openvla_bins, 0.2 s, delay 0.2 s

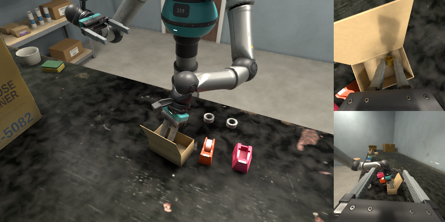R -162 -239 715, 74 49 -46, -67 54 -51, 80. L -10 108 765, -29 83 48, -63 -54 56, 23. Camera 623, -1 -75 -66

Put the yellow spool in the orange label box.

128 128 128 128 128 128 255 128 128 128 128 128 128 106
